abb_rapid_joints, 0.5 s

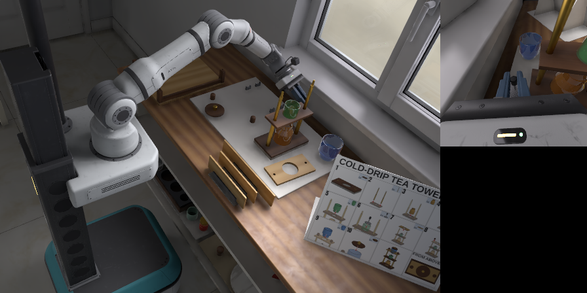R joints -8 64 65 -70 65 -58, 799 -88 898, 25 -83 -50, -96 -29 0, 12. Torso joints 501. Base. Camera -242 -906 1884, 44 54 -71, 84 -53 11
MoveAbsJ [-8.0,64.1,64.6,-70.4,65.2,-58.0], vmax, fine, tool0;
g_MoveTo 12.5;
Set_torso [500.9];
Set_base [0.0,0.0,0.0];

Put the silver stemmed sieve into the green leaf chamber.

MoveAbsJ [-11.3,46.7,83.4,-71.4,64.3,-56.6], vmax, fine, tool0;
g_MoveTo 0.0;
Set_base [0.1,0.0,0.0];
